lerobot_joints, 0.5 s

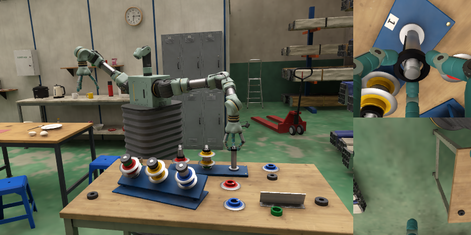R joints -29 133 56 111 -85 111 107, 372 -256 463, 0 0 -100, 0 100 0, 142, tips 0 -82 147, 71 41 147, -71 41 147. L joints 74 126 -102 87 -100 77 33, 22 726 145, 0 0 -100, -14 99 0, 39, tips 0 26 145, 24 -13 145, -24 -14 145. Torso joints 440. Base. Camera 1230 1572 647, -67 -71 -21, -72 69 -5
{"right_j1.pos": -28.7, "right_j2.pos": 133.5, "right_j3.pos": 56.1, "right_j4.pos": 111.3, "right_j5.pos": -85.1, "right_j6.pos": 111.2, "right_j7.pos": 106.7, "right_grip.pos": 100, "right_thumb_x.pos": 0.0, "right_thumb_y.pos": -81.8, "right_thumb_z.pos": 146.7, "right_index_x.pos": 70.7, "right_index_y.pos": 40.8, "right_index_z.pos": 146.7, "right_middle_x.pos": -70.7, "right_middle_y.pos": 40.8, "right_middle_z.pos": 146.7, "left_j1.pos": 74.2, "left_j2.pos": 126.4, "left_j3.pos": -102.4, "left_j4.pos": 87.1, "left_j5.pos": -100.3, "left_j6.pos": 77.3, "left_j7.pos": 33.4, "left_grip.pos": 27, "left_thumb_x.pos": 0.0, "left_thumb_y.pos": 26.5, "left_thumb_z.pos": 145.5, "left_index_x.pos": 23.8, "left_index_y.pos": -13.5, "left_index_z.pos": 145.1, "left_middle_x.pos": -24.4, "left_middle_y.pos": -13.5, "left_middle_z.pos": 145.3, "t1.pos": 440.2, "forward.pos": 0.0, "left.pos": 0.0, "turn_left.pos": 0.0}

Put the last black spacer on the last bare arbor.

{"right_j1.pos": -28.9, "right_j2.pos": 133.4, "right_j3.pos": 56.1, "right_j4.pos": 111.5, "right_j5.pos": -85.2, "right_j6.pos": 111.0, "right_j7.pos": 106.9, "right_grip.pos": 100, "right_thumb_x.pos": 0.0, "right_thumb_y.pos": -81.8, "right_thumb_z.pos": 146.7, "right_index_x.pos": 70.7, "right_index_y.pos": 40.8, "right_index_z.pos": 146.8, "right_middle_x.pos": -70.7, "right_middle_y.pos": 40.8, "right_middle_z.pos": 146.8, "left_j1.pos": 83.9, "left_j2.pos": 123.2, "left_j3.pos": -115.8, "left_j4.pos": 83.0, "left_j5.pos": -101.5, "left_j6.pos": 70.2, "left_j7.pos": 35.7, "left_grip.pos": 17, "left_thumb_x.pos": 0.0, "left_thumb_y.pos": 3.0, "left_thumb_z.pos": 134.4, "left_index_x.pos": -5.7, "left_index_y.pos": 2.7, "left_index_z.pos": 127.3, "left_middle_x.pos": 4.9, "left_middle_y.pos": 5.0, "left_middle_z.pos": 127.3, "t1.pos": 441.7, "forward.pos": -0.1, "left.pos": 0.1, "turn_left.pos": 0.0}
